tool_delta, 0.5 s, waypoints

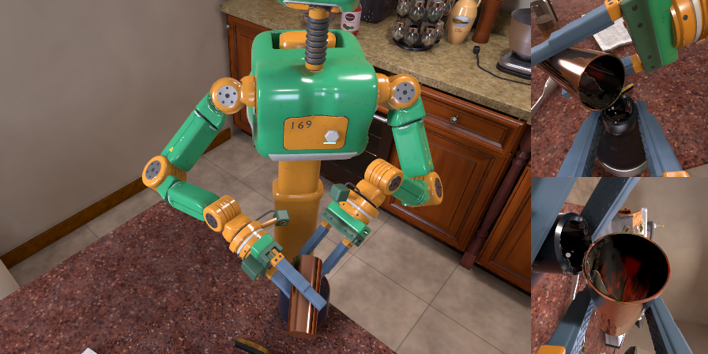R 77 610 372, 70 29 -66, 12 -95 -29, 48. L 70 634 456, -63 60 -49, -61 1 80, 37. Camera 1695, 0 66 75, 100 0 0

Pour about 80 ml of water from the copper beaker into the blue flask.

R500493502510503512490 L499500501500499499490
